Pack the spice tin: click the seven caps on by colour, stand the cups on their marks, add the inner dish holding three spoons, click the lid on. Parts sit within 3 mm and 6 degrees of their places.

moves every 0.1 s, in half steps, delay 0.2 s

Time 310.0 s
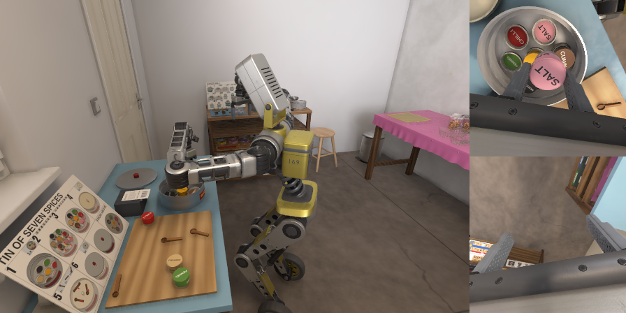C526 R509613617500600500419500441110e572588634 L443647511501600499572499430050e448608442

Le499498508
L500498500
hold
hold
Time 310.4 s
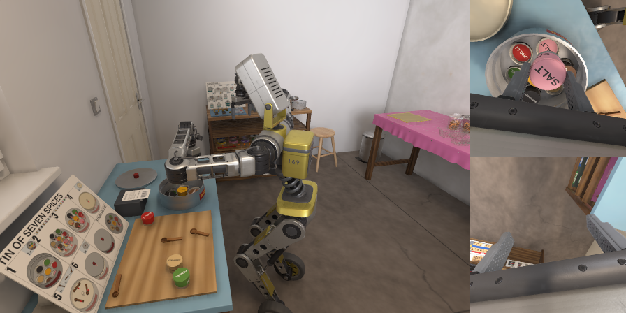C526 R509613617500600500419500441110e572589634 L445648515501600499572499430050e447609445

hold
L500522497501500502500
L502548496
L500570497
L499578498
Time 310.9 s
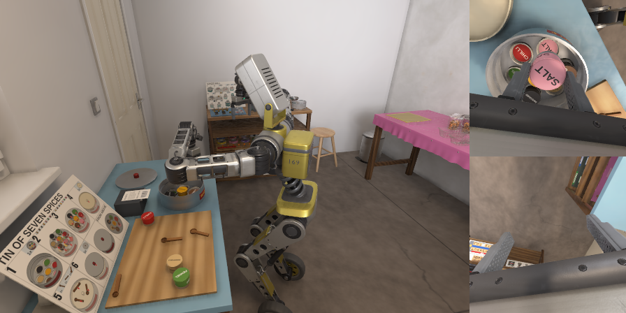C526 R509613617500600500419500441110e572589634 L445652515500600500572500430050e448611444

L500568500
L500550500
L500534500
L500522500
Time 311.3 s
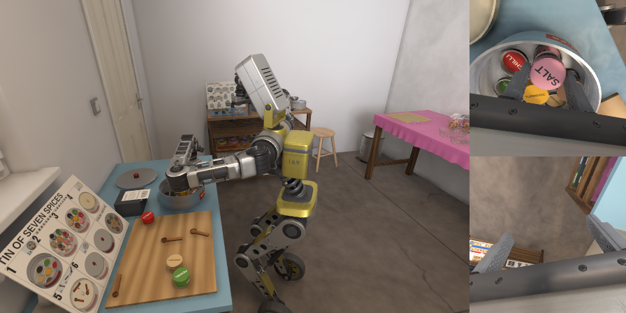C526 R509613617500600500419500441110e572589634 L445667515500600500572500430050e448618443

hold
hold
L500502500500500500510
L500502500500500500508
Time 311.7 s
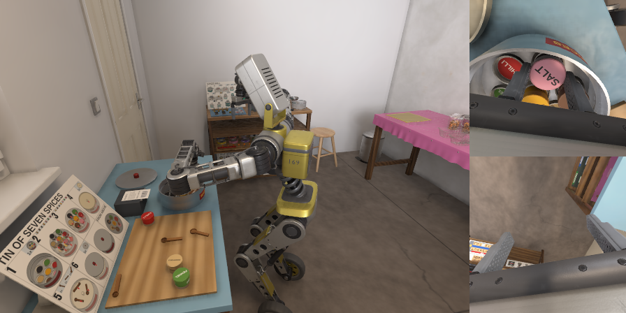C526 R509613617500600500419500441110e572589634 L445671515500600500572500430050e449619443

hold
hold
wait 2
L500470497
L499440493
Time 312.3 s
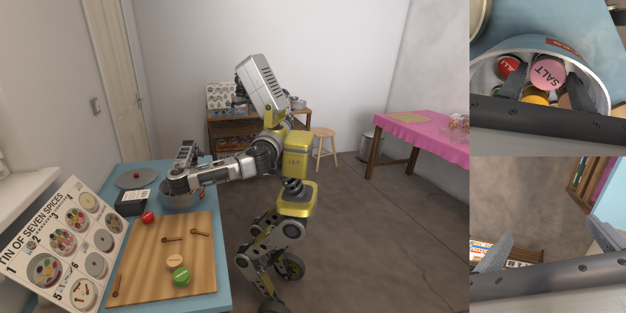C526 R509613617500600500419500441110e572589634 L445671515500600500572500430058e449619443

L500428469501496502500
L502434441500492500500
L502454415500490500500
L501476402500486500500
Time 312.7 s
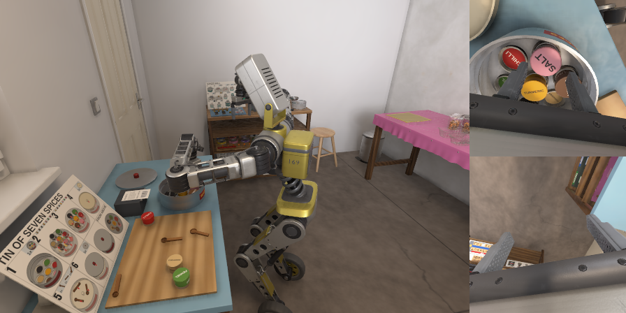C526 R509613617500600500419500441110e572589634 L445659510500600501573501432058e450613437

L502492397499484498500
L502500397499482498500
L502502397499480498500
L502500397500478500508
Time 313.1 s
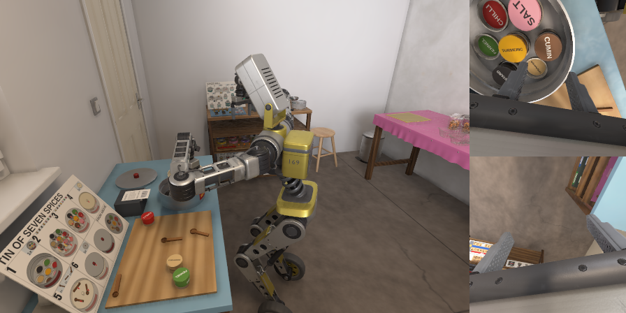C526 R509613617500600500419500441110e572589634 L445654491500600501579501439058e457612421

L502500397498476501500
L502500397497476500500
L502500397499476498500
L501500395500476500500
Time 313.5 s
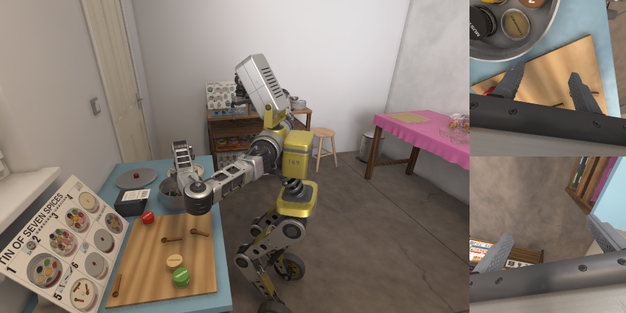C526 R509613617500600500419500441110e572589634 L446654468499600501588501453066e473611402

L501500395500476500500
L502500397499476498500
L502500397499478498500e573494475
L502500397498478501500e573498481
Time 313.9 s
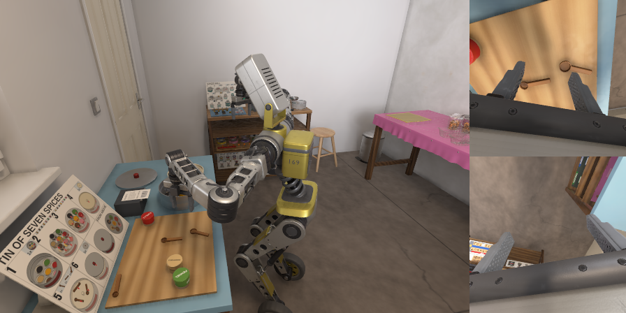C526 R509613617500600500419500441110e572589634 L446654442500600501596500472066e497607389

L502500397498480501500e567496486
L502500397499480498500e555496491
L501500395500482500500
L500500398500486500500
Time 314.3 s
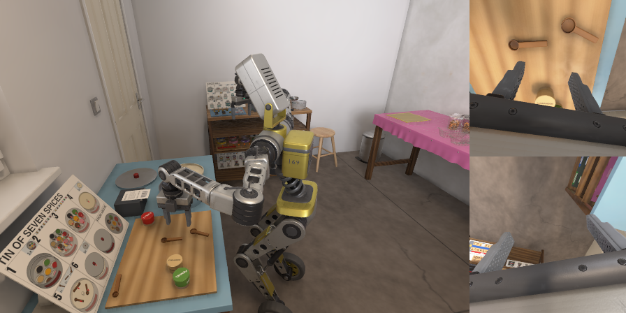C526 R509613617500600500419500441110e572589634 L447654422500600500599501486066e509606386

L503500414497488500500
L501500436497492500500
L499500464498496501500
hold
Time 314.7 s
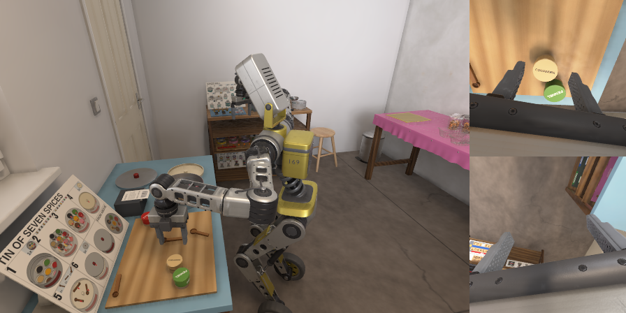C526 R509613617500600500419500441110e572589634 L447654401500600500600500498066e517605386

hold
hold
L501520502
L501542502500500497500
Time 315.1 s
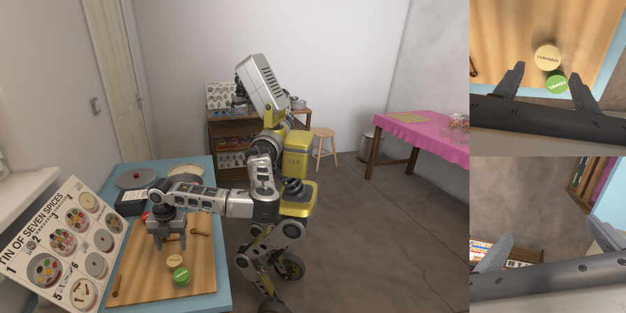C526 R509613617500600500419500441110e572589634 L447654396500600500600500500066e518605386

L500558500e497504500
L498562501e497506500
L500546500e497504500
L500526500
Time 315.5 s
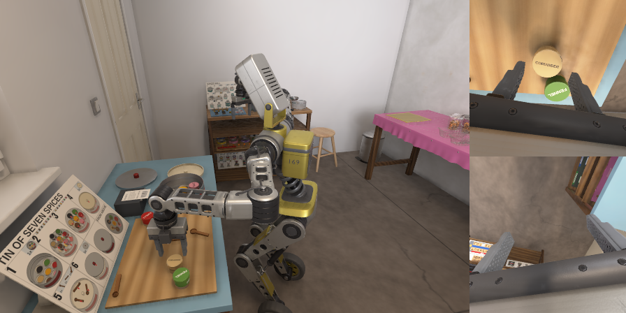C526 R509613617500600500419500441110e572589634 L447664396501600500600499500066e518605386

L500512500
hold
hold
L500498500500500500468
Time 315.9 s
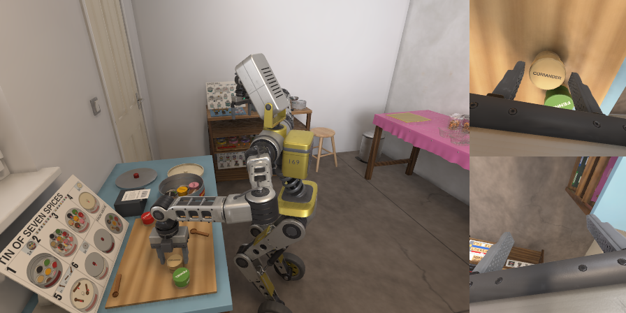C526 R509613617500600500419500441110e572589634 L447669396501600500600499500066e517605386

hold
hold
hold
hold
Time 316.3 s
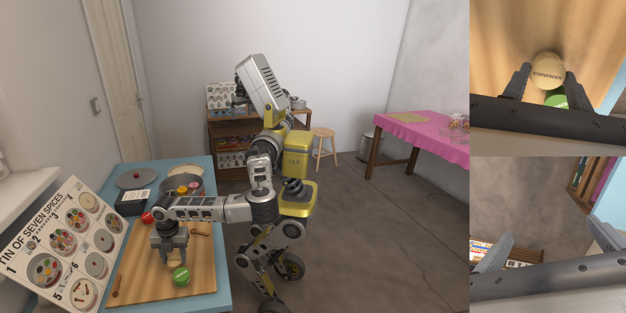C526 R509613617500600500419500441110e572589634 L447669396501600500600499500051e518605386

hold
L497480521
L495460546500498500500
L491456573
L488460591500496500500
L486466598500496500500
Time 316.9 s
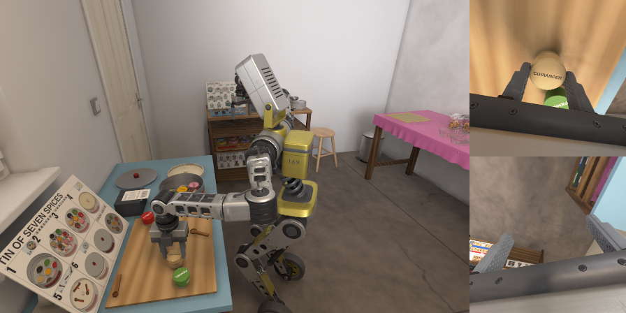C526 R509613617500600500419500441110e572589634 L446665401501600500600499500051e516605386

L486470601500496500500
L487474602500496500500
L487474602503494500500
L485476604503494500500
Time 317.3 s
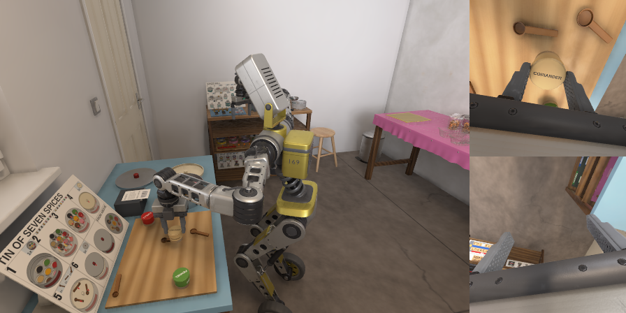C526 R509613617500600500419500441110e572589634 L443657422500600499600500503051e506606387

L484476602500494500500
L485478604500494500500
L485482604
Re500500500 L485486604500496500500e415500558
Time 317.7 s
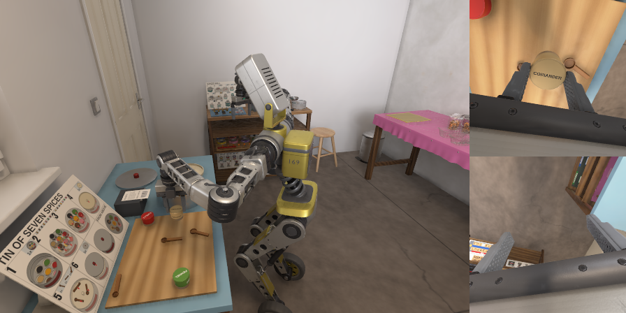C526 R509613617500600500419500441110e572589634 L440651448500600499600500508051e483609395

L485488604500494500500
L487492605
L487498602501496502500
L487500587
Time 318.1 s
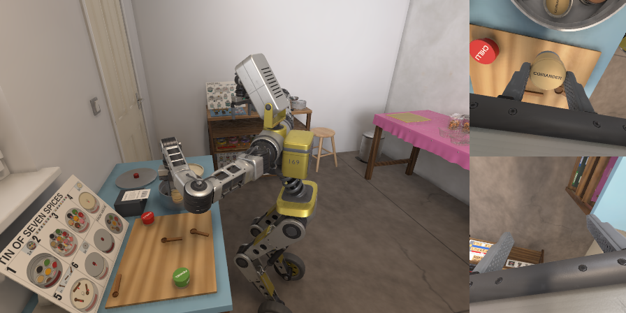C526 R509613617500600500419500441110e572589634 L437648471501600499599499512051e465609410

L490500566
L497500537
L499500511
L500500500502500499500
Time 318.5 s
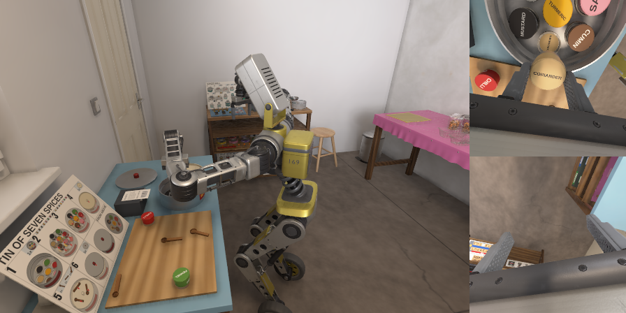C526 R509613617500600500419500441110e572589634 L434648488500600499599500513051e456610422

hold
hold
L499522498
L500546497498500501500
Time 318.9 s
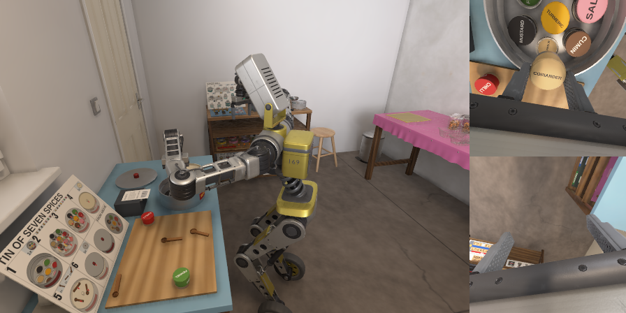C526 R509613617500600500419500441110e572589634 L434648489501600500599499513051e456610422

L500568497
L500580500
L500570500
L502550499
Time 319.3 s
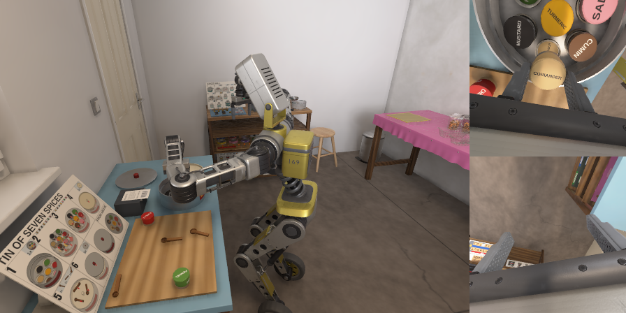C526 R509613617500600500419500441110e572589634 L434659488500600499599500513051e457615421

L500532500
L500520500
L500510500
hold
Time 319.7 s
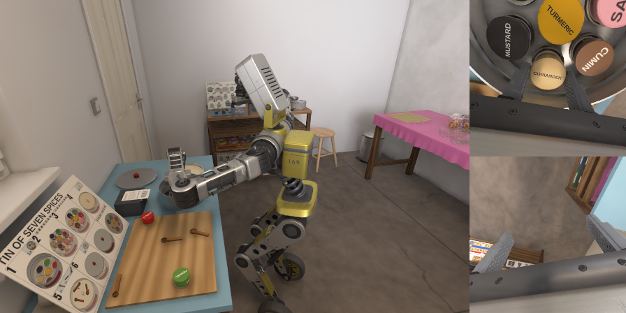C526 R509613617500600500419500441110e572589634 L434670488500600500599500513051e458618420

hold
L500500500500500500510
L500500500500500500507
hold
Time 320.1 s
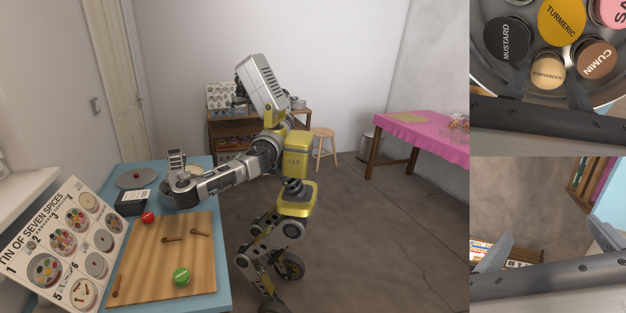C526 R509613617500600500419500441110e572589634 L434670488500600500599500513051e458618420

hold
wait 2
L500468500e499484498
L500432497e497470500
L502410490e500466494
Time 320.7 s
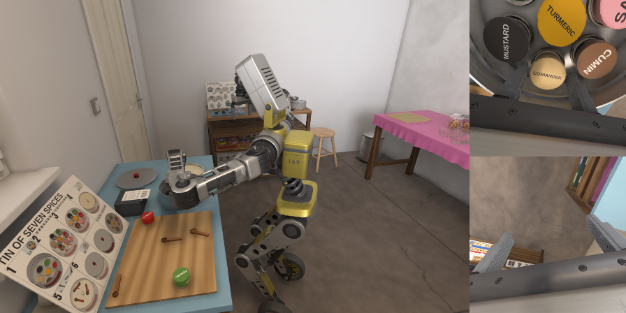C526 R509613617500600500419500441110e572589634 L435670488500600499599500513058e458617420

L506406476500498500500e507464484
L512426443
L518456412500498500500
L520484397500496500500
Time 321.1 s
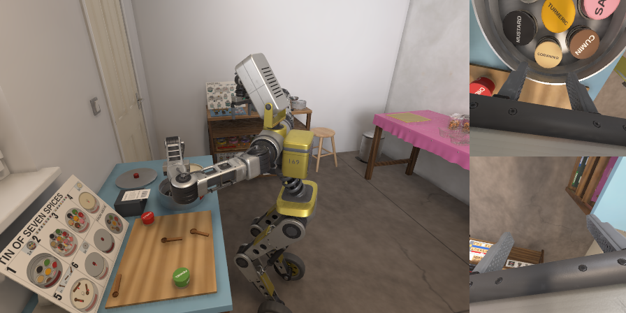C526 R509614617500600500419500441110e572589634 L435651484500600500599500514058e461609416

L521502391499496498500
L521508391499496498500
L521508391499496498508
L522508393500496500500
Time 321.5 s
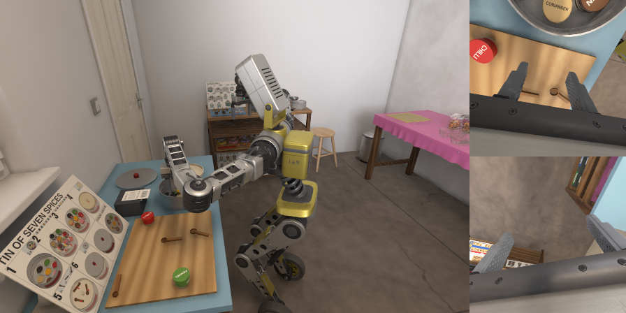C526 R509613617500600500419500441110e572589634 L439647464500600500599500516058e473609403

L522508393500494500500
L521508391
L521508391499496498500
L521508391499494498500
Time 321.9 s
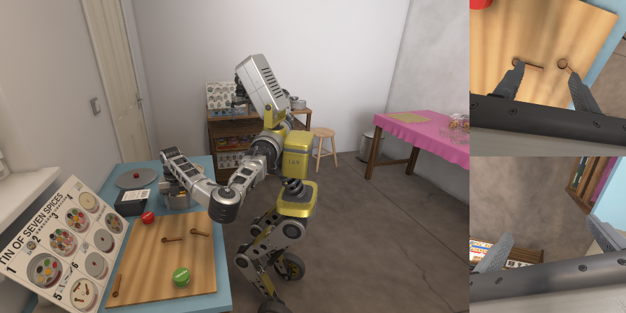C526 R509613617500600500419500441110e572589634 L445649437500600500598500520066e500607388

L521508391500494500500e578502487
L521510391498496501500
L522510393498496501500
L524508391499496498500
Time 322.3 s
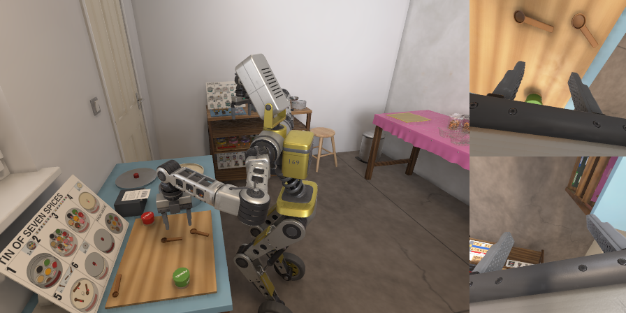C526 R509613617500600500419500441110e572589634 L449651413500600500597500524066e517607386

L521506394499496498500
L518506409e530502501
L515506430498498501500e517504501
L506504461
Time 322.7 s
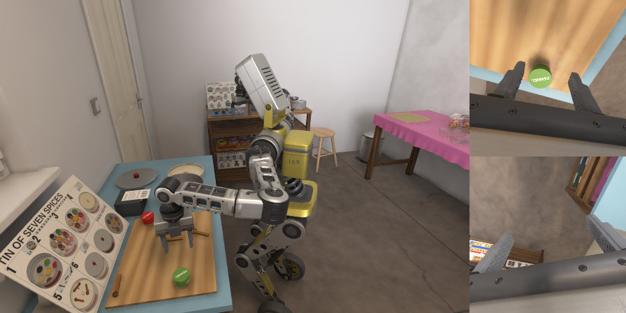C526 R509613617500600500419500441110e572588634 L454653390500600500596500526066e526606386

L503500487
hold
hold
L498522501
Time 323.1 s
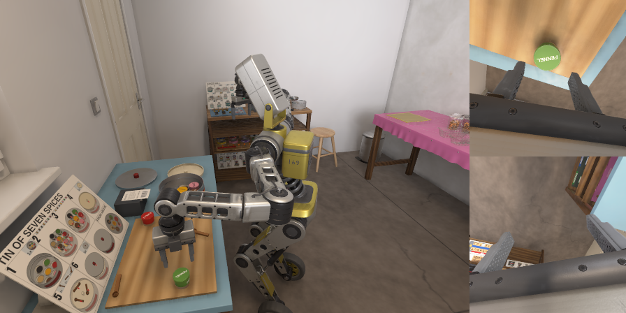C526 R509613617500600500419500441110e572589634 L456654383500600500596500527066e528606386

L496544501502500499500
L496558501
L498562501
L500548500e499510498
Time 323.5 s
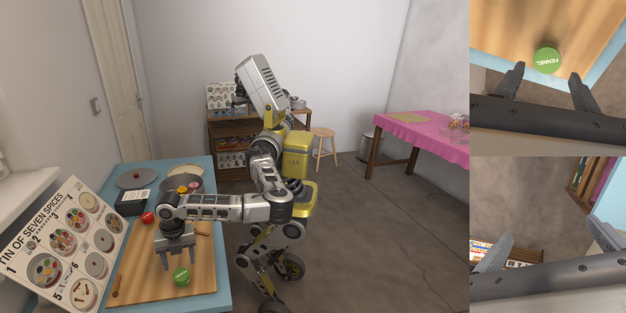C526 R509613617500600500419500441110e572589634 L455658383500600500596500527066e527606386

Re498502501 L500528500
L500512500
hold
hold
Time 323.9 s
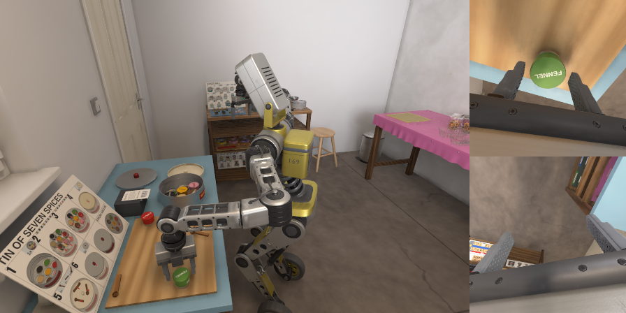C526 R509613616500600500419500441110e572589634 L455669383500600500596500527066e527608386

L500500500500500500469
hold
hold
hold
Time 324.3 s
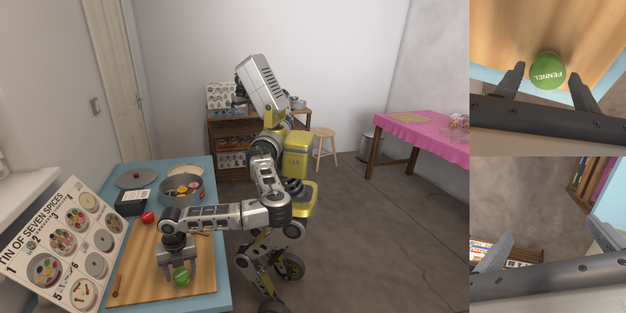C526 R509613617500600500419500441110e572589634 L455669383500600500596500527051e527608386

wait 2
L494476521500496500500
L486454546500492500500
L478448571499490498500
L472452588500488500500
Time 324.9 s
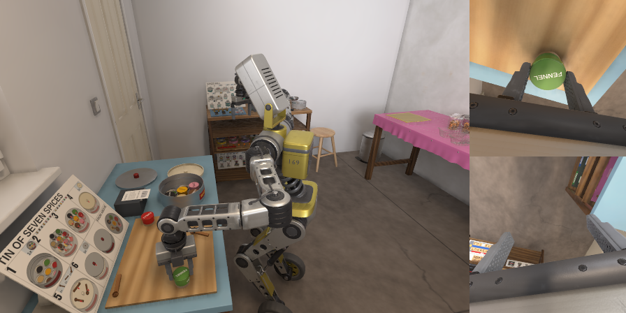C526 R509613616500600500419500441110e572589634 L454666386500600500596500529051e526608386

L470460598500486500500
L470464601500484500500
L468470602502482499500
L468476602502480499500
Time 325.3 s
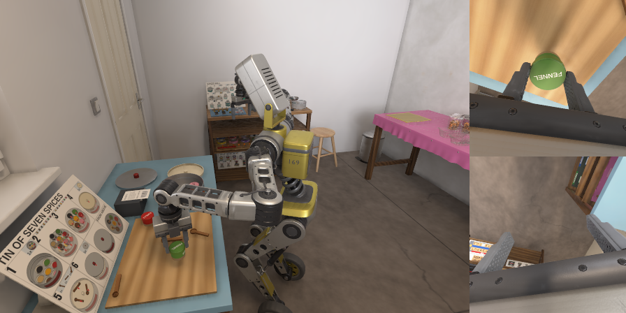C526 R509613617500600500419500441110e572589634 L448656405500600499592500538051e515607386

L470482604500480500500
L468486605500480500500
L468490605500478500500
L468492605501478502500
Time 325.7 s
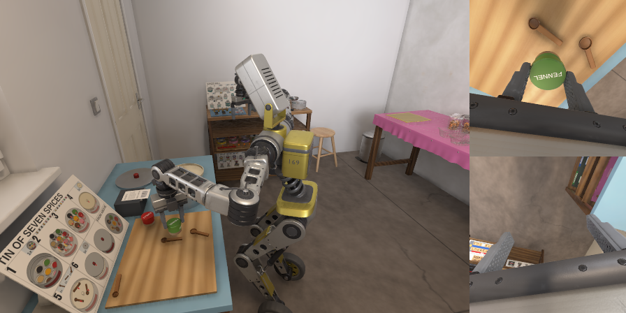C526 R509613617500600500419500441110e572589634 L441651428501600499586500551051e497608389

L468492605501478502500
Re500498500 L467492606500478500500e411500556
L467494606500478500500
L468496605501478502500
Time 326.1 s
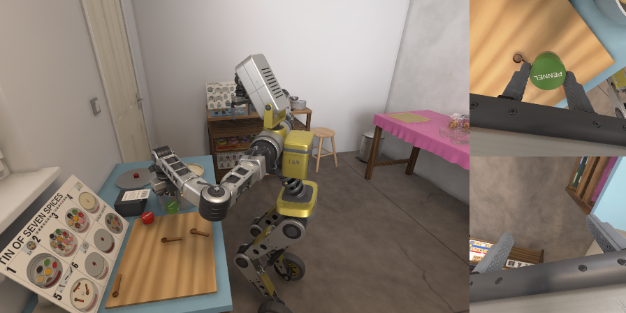C526 R509613617500600500419500441110e572589634 L434649452501600500576500565051e477609400

L468498605501478502500
L468498605500480500500
L468498605500482500500
L468500605501484502500
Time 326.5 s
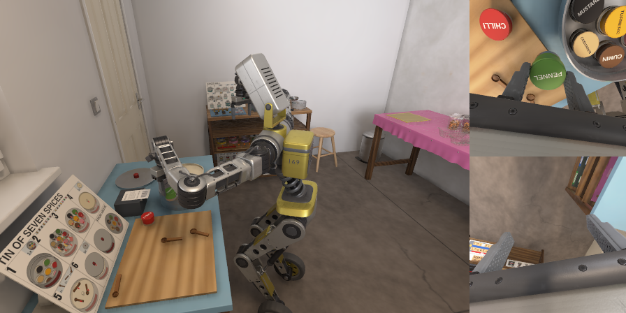C526 R509613617500600500419500441110e572589634 L427648475501600500564500577051e460609417

L467500606501484502500
L468500605501486502500
L474500590501490502500
L479500568501494502500
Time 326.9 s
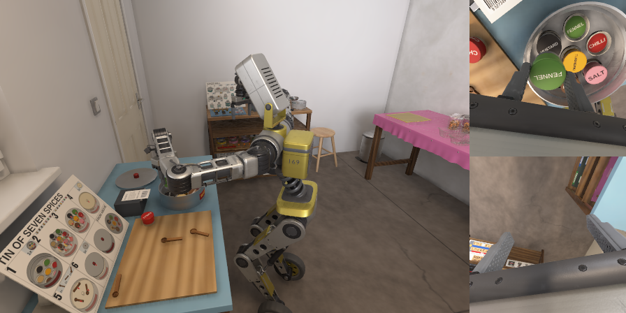C526 R509613617500600500419500441110e572589634 L420648499501600500554500584051e449609438

L487498537
hold
hold
hold
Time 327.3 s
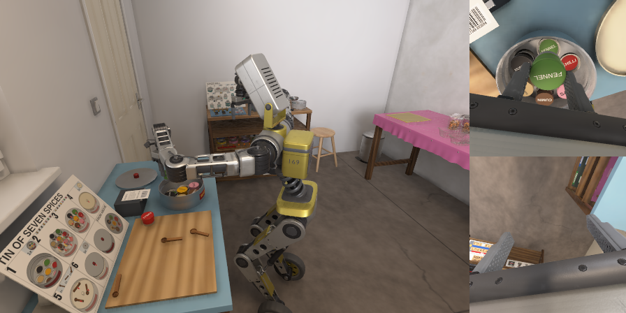C526 R509613617500600500419500441110e572589634 L416648511501600500551500586051e447608448

hold
L503522500
L506548500
L503570500
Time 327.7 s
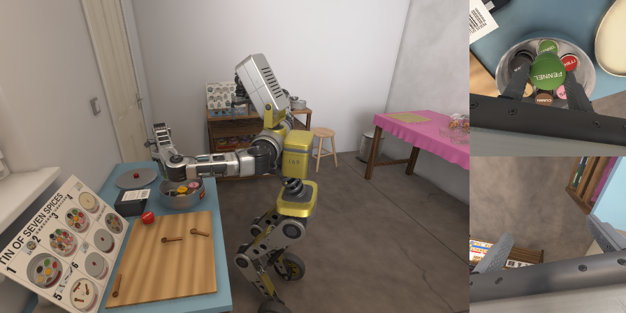C526 R509613617500600500419500441110e572589634 L416648511500600500551500586051e447609447

L502578499
L502570499
L500552500
L500532500498498501500e500504500
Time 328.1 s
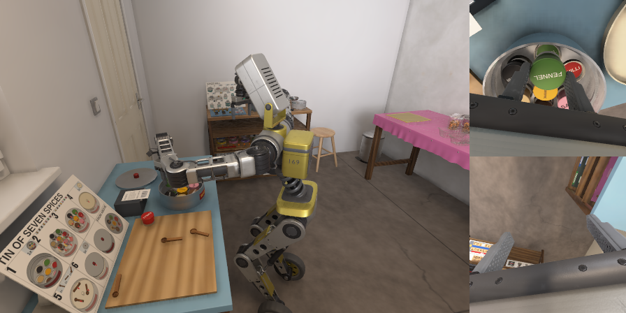C526 R509613617500600500419500441110e572589634 L417662511501600500551500586051e447614446

L500520500
L500508500500500500500
hold
hold
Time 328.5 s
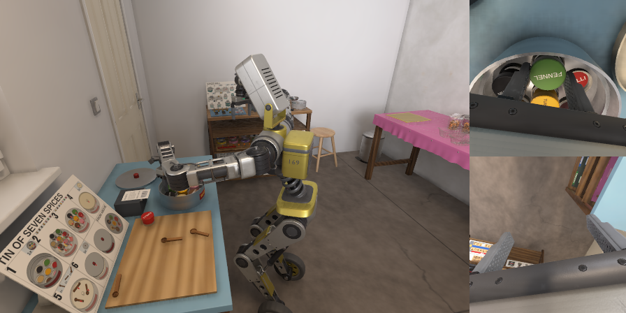C526 R509613617500600500419500441110e572589634 L417670511500600499550500587051e448617446

L500502500500500500510
L500502500500500500507
hold
hold
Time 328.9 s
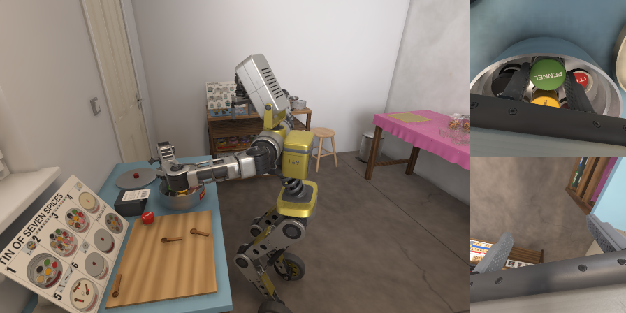C526 R509613617500600500419500441110e572589634 L417671511500600500550500587061e448617446

hold
hold
L500470500
L499438498
L498418491500504500500
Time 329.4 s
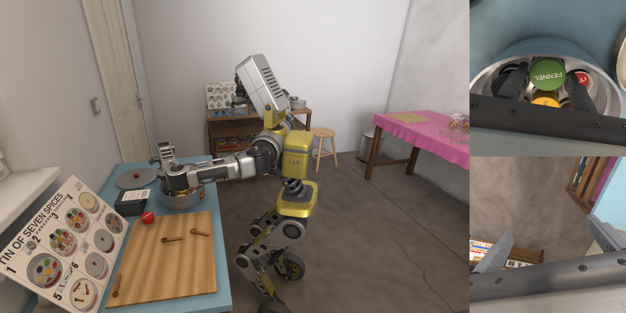C526 R509613617500600500419500441110e572589634 L417669511500600500550500587058e448616446

L496414480500508500500
L490432451500518500500
L485458423499528498500
L482482413499534498500
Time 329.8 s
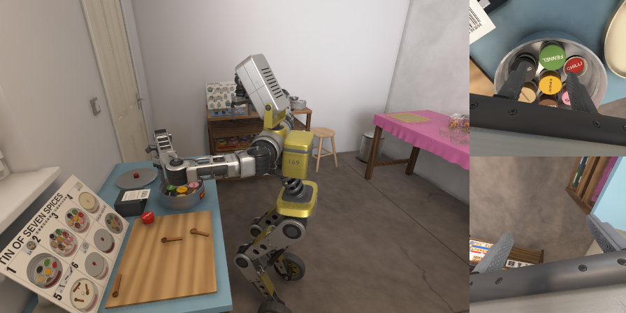C526 R509613617500600500419500441110e572589634 L416651505500600500556500583058e448609442

L483498415500536500508
L484506419500536500500
L484508422500536500500
L484510422500536500500
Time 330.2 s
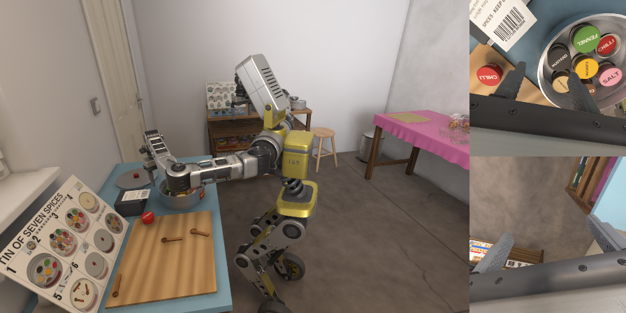C526 R509613617500600500419500441110e572589634 L413649489500600500574500567066e452608432

L483510420500536500500
L482512413500536500500
L481514409499536498500
L484512419499528498500
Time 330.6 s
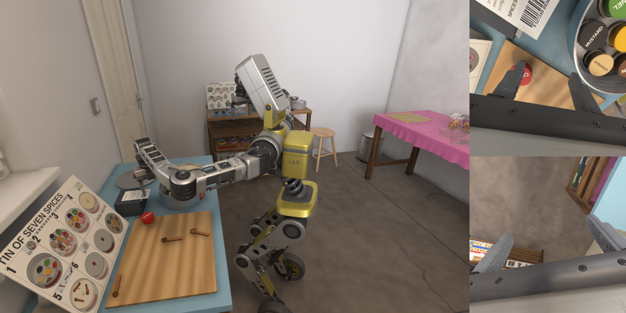C526 R509613617500600500419500441110e572589634 L409651471500600500590500544066e457610421

L488508439500518500500
L493504467
hold
hold
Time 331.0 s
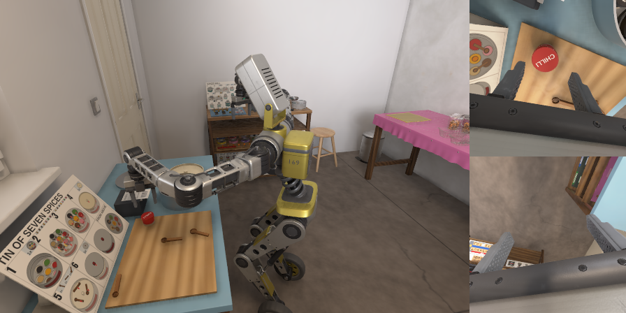C526 R509613617500600500419500441110e572589634 L406654455500600500596499527066e463610413

hold
L500520503
L498542501
L498560501
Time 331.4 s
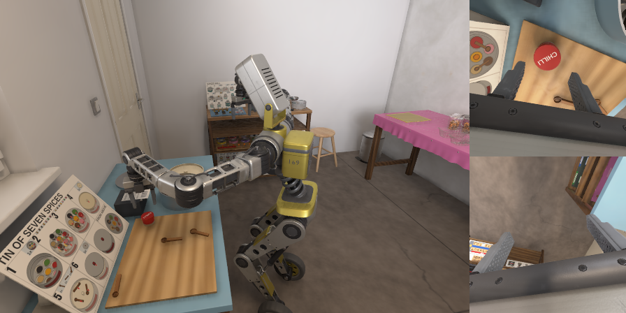C526 R509613617500600500419500441110e572589634 L406655455500600500596500528066e463611413

L500564500
L500548500
L500526500
L500510500
